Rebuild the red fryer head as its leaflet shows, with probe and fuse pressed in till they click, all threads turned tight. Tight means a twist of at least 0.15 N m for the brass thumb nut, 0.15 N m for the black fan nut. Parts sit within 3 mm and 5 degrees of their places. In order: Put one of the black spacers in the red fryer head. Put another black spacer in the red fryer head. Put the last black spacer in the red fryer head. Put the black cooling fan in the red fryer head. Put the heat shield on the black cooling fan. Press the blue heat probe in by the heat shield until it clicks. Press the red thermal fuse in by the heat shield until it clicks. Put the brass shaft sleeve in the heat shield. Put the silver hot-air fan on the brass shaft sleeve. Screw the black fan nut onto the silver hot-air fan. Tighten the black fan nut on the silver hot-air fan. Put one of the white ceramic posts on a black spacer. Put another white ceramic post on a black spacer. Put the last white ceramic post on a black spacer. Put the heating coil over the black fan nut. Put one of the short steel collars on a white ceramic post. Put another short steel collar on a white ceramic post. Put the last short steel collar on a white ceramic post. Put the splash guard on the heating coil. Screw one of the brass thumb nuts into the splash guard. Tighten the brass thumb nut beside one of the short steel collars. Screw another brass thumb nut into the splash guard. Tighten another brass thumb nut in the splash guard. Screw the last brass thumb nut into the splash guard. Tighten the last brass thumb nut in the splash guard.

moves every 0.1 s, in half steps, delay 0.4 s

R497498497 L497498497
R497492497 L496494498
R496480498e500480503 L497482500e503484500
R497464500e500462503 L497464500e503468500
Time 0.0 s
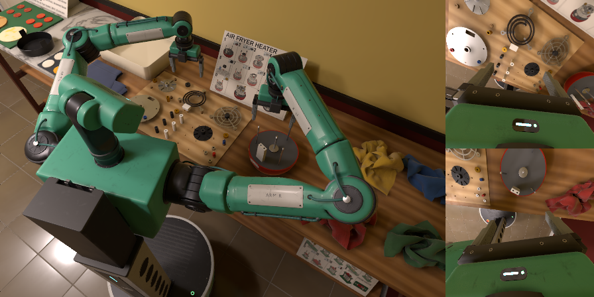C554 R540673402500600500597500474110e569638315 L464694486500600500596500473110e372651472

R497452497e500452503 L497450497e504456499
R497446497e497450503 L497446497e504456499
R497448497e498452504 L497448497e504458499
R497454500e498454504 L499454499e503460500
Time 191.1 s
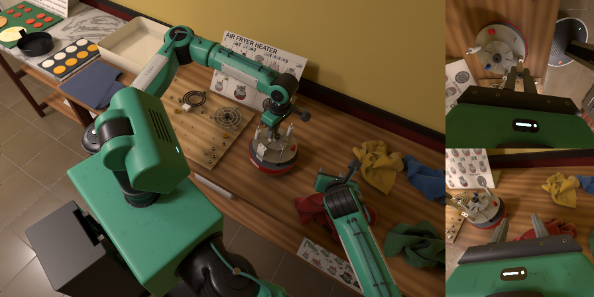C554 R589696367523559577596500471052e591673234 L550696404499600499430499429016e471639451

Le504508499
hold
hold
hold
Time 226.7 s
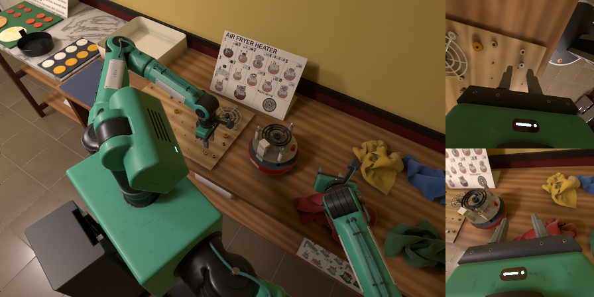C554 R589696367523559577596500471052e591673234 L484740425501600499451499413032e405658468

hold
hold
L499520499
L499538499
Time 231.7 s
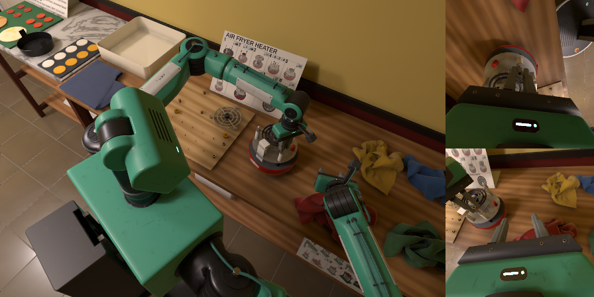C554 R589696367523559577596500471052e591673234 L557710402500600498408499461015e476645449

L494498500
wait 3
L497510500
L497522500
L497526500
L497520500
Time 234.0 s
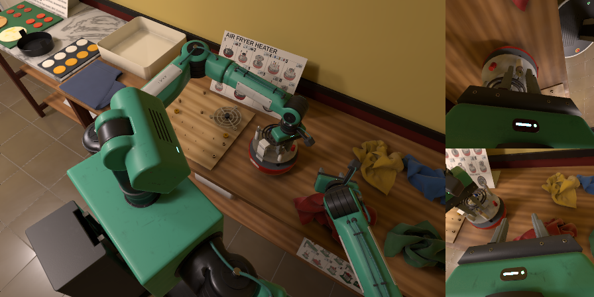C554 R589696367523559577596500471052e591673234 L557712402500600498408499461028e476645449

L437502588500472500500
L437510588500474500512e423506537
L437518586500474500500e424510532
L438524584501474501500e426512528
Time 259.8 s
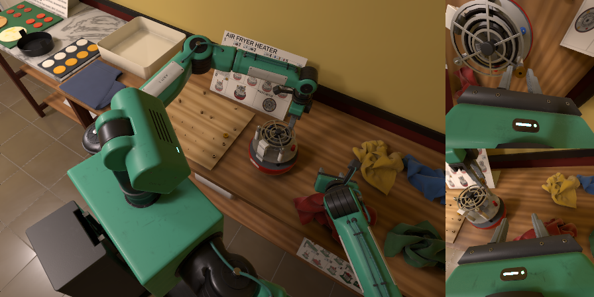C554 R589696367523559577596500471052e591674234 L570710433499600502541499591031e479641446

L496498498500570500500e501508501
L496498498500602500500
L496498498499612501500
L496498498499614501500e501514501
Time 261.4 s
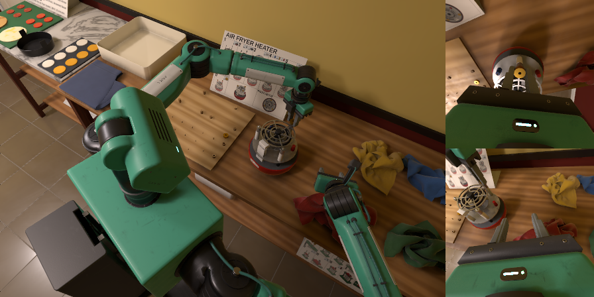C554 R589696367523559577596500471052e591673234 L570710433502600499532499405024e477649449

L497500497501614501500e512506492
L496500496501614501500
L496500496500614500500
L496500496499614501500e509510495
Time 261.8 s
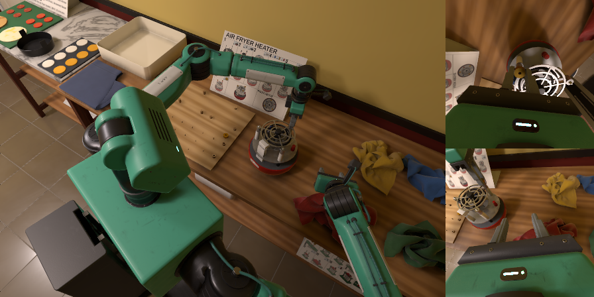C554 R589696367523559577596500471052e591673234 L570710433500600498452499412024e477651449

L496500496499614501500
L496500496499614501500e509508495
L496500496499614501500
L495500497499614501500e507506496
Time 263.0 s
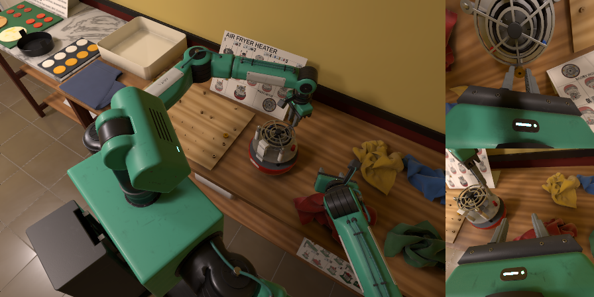C554 R589696367523559577596500471052e591673234 L570711433500600501483499598024e478654448

L495500497501498501507
hold
L497498503500500500500
L497498503500492500500
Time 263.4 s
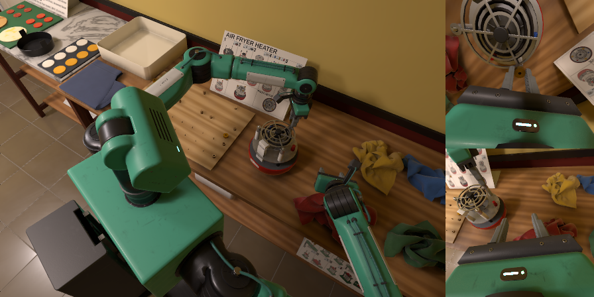C554 R589696367523559577596500471052e591673234 L570711433500600501494499600024e478654448

L497498500500454500500e506496495
L497498500500412500500
L497498500500390500500e502496496
L497498500499386499500
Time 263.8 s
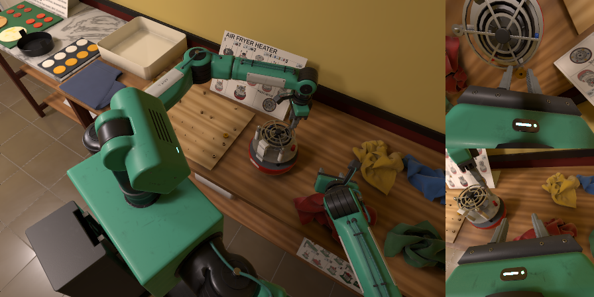C554 R589696367523559577596500471052e591673234 L570711433499600501494498600031e478654448

L497498500501386499500
L497498500500386500500e504498496
L497498500500388500500
L497498500500388500500e504492496
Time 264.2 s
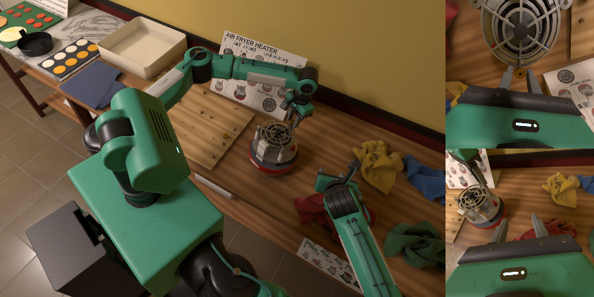C554 R589696367523559577596500471052e591673234 L570711432498600500436498577031e479653448

L497498500500386500500
L497496500501386499500
L497498500501386499500e501500499
L497500500499386499500
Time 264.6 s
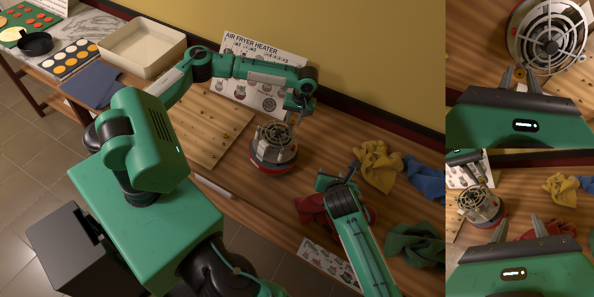C554 R589696367523559577596500471052e591673234 L570711432498600499400498506031e479652448

L497498500499386499500e501494499
L497498500500386500500
L497496500500386500500e504492496
L496500501500386500500
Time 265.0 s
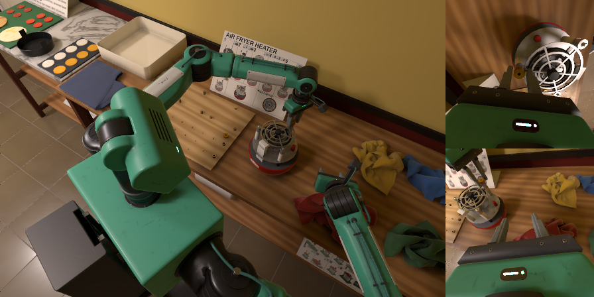C554 R589696367523559577596500471052e591673234 L570711432500600499429499430031e478651448

L496498501500386500500e500490497
L497498500499388499500
L497496500500388497500
L496498501500386500500e506492495
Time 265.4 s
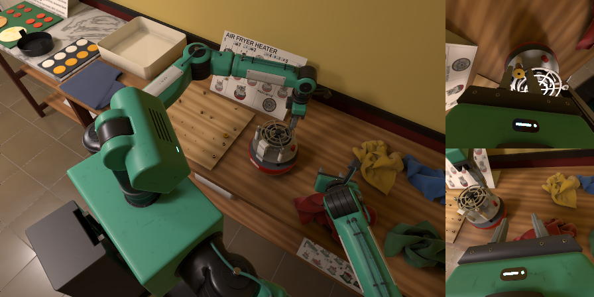C554 R589696367523559577596500471052e591674234 L570711432501600499504499400031e477649448

L496498501500386500500
L497498500500386500500
L497498500500386497500e506490495
L497498500500386497500
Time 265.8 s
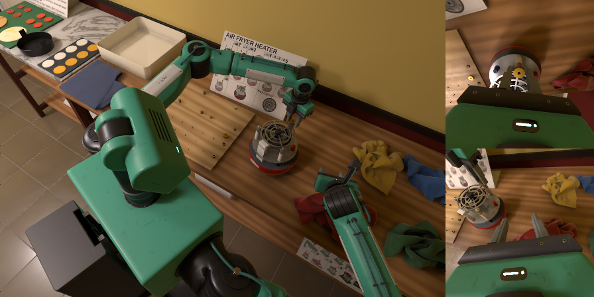C554 R589696367523559577596500471052e591673234 L570711433502600500576499435031e477647448

L494496500500386500500
L494498500500386500500e509494492
L497498500500386500500
L497498500499394499500e510488491
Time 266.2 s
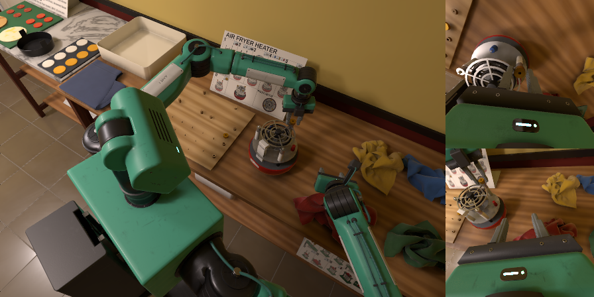C554 R589696367523559577596500471052e591673234 L570711433502600501599498512031e478644447

L497498500499432499500
L497496500501474499500
hold
L497498500500500500469
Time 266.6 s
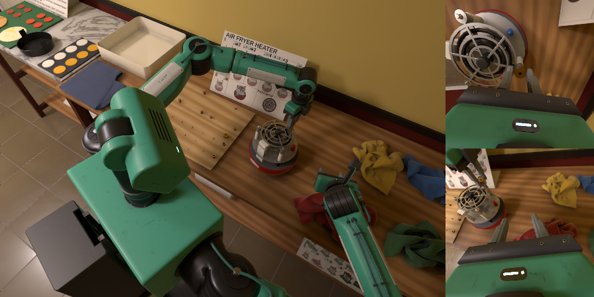C554 R589696367523559577596500471052e591673234 L570711433499600501558499581031e478642446

hold
hold
hold
L496498498500508500500
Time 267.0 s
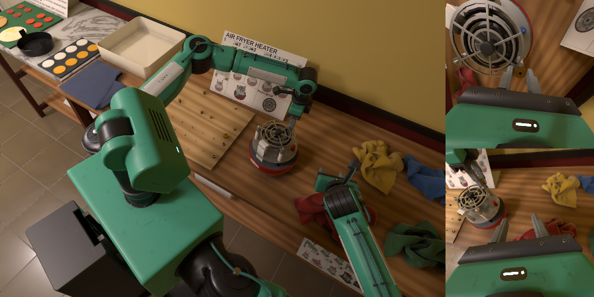C554 R589696367523559577596500471052e591673234 L570711433500600502541498591031e479641446

L496498498500548500500
L496498498500590500500
L496498498500610500500e500514503
L496498498500614500500
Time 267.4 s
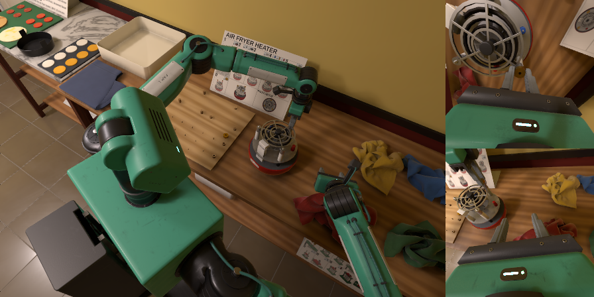C554 R589696367523559577596500471052e591673234 L570711433499600502541499591023e479641446

L496500498500614500500
L497500500500614500500e501514501
L497500500500614500500
L499500499500614500500
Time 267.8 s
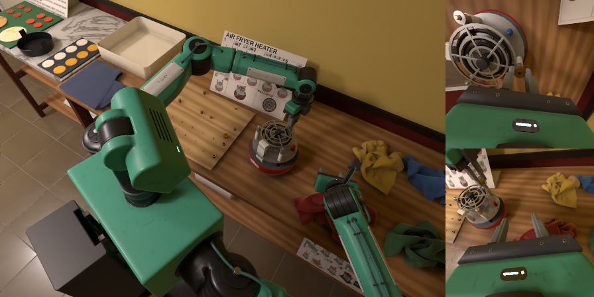C554 R589696367523559577596500471052e591673234 L570711433501600502587499550023e478644447

L499500499500614500500e507514499
L499500499501614501500
L497500497501614501500
L497500497500614500500e504514499
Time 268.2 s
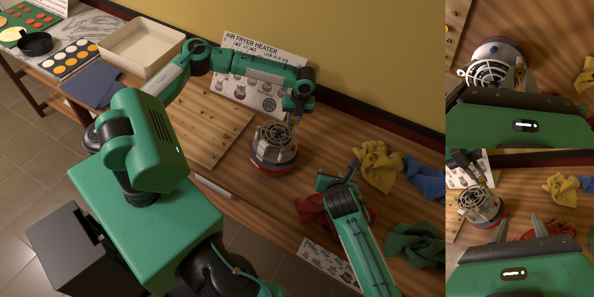C554 R589696367523559577596500471052e591674234 L570711433502600501595498470023e477647448

L497500497499614501500
L497500497499614501500
L497500497500614500500e507510496
L497500497500614500500
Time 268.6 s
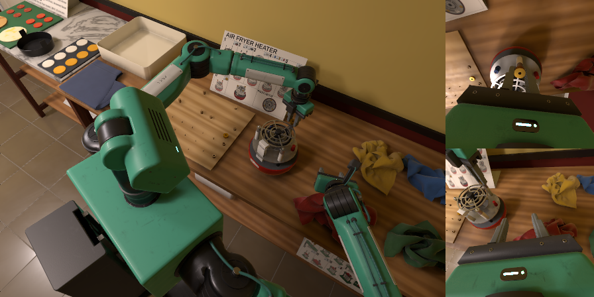C554 R589696367523559577596500471052e591673234 L570711433502600499542499409023e477649449

L497500497500614500500
L497500497499614501500e510508494
L496500496499614501500
L496500496499614501500
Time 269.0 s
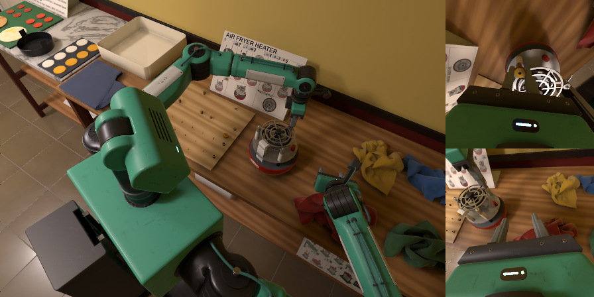C554 R589696367523559577596500471052e591673234 L570711433500600499462499408023e478650448

L496500496499614501500e509510495
L496500496500614500500
L496500496501614501500
L496500496500614503500e506508495
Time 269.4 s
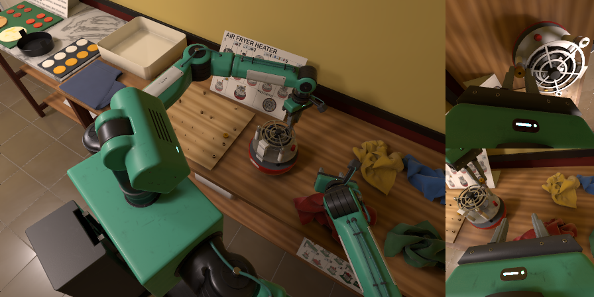C554 R589696367523559577596500471052e591674234 L570711433499600499406499466023e478652448

L495500497500614503500
L495500497501614501500e507504496
L495500497500614500500
L495500497501608501500e503502497
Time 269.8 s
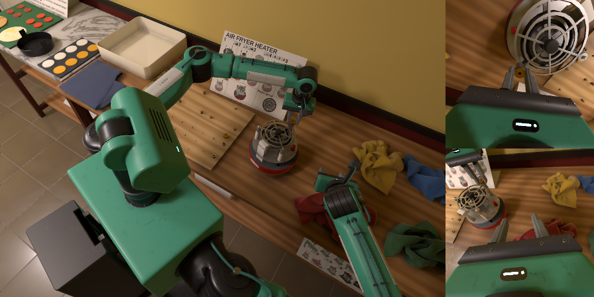C554 R589696367523559577596500471052e591673234 L570711433499600500411499546023e478653448

L495500497501568501500
L495500497500526500500
hold
hold
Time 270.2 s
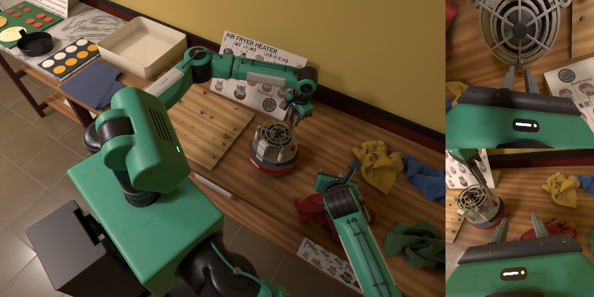C554 R589696367523559577596500471052e591673234 L570711433499600501474499596023e478653448

L495500497501500501510
L495500497501500501508
hold
hold
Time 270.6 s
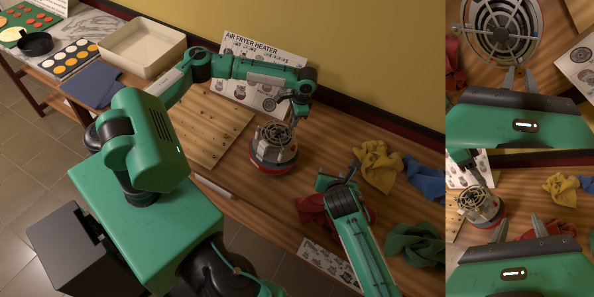C554 R589696367523559577596500471052e591673234 L570711433500600501494499600023e478653448

L497498503499492499500
L499498501499454499500
L497498500500412500500
L496498498500390500500e504500496
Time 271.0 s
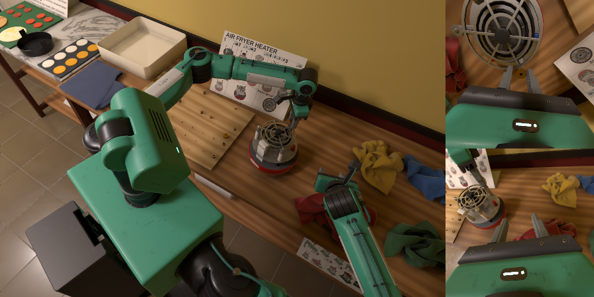C554 R589696367523559577596500471052e591673234 L570711432499600502495498600031e478653448

L496498498500388500500
L497498500500388500500e506494495
L497500500500388500500
L497498500501386499500
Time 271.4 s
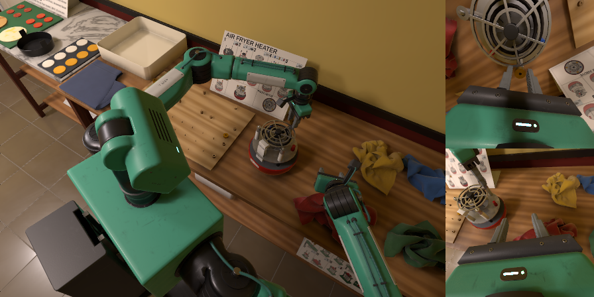C554 R589696367523559577596500471052e591673234 L570711433498600501454498589031e478654448

L497498500501386499500e503494497
L497498500500388500500
L497496500499388499500
L497498500499388499500e500500500
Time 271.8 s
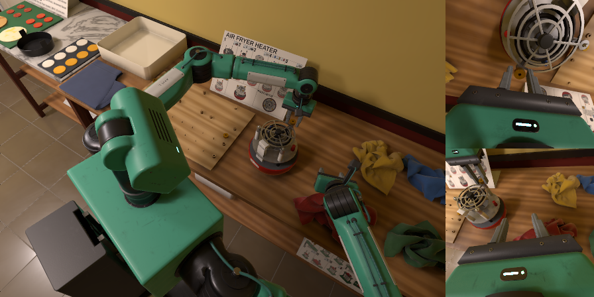C554 R589696367523559577596500471052e591673234 L570711432498600499404498527031e478653448

L499498501500388500500
L497498500500388500500e504490496
L497498500500386500500
L496496501501386499500
